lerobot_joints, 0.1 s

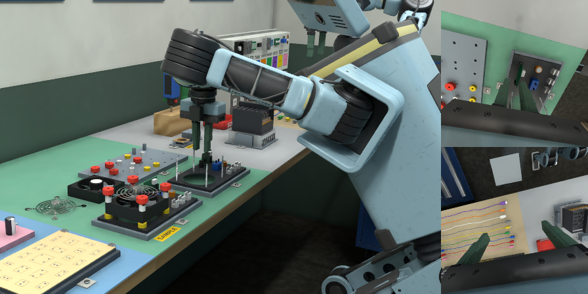R joints 45 126 3 102 128 -96 12, 376 -480 273, 0 0 -100, 0 100 0, 110. L joints 148 35 -111 112 -74 77 -18, 470 143 71, 0 0 -100, -100 0 0, 21. Torso joints 296. Base. Camera -185 1335 470, 43 -86 -28, -89 -46 4
{"right_j1.pos": 45.0, "right_j2.pos": 125.9, "right_j3.pos": 3.5, "right_j4.pos": 102.4, "right_j5.pos": 128.1, "right_j6.pos": -96.2, "right_j7.pos": 12.1, "right_grip.pos": 100, "left_j1.pos": 148.1, "left_j2.pos": 35.1, "left_j3.pos": -110.6, "left_j4.pos": 112.4, "left_j5.pos": -73.9, "left_j6.pos": 77.3, "left_j7.pos": -18.0, "left_grip.pos": 19, "t1.pos": 296.4, "forward.pos": 0.0, "left.pos": 0.0, "turn_left.pos": 0.0}

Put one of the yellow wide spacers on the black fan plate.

{"right_j1.pos": 44.9, "right_j2.pos": 126.0, "right_j3.pos": 3.6, "right_j4.pos": 102.3, "right_j5.pos": 128.1, "right_j6.pos": -96.2, "right_j7.pos": 12.1, "right_grip.pos": 100, "left_j1.pos": 148.0, "left_j2.pos": 35.9, "left_j3.pos": -111.1, "left_j4.pos": 105.1, "left_j5.pos": -72.8, "left_j6.pos": 79.2, "left_j7.pos": -25.9, "left_grip.pos": 23, "t1.pos": 295.9, "forward.pos": -0.1, "left.pos": 0.0, "turn_left.pos": 0.0}
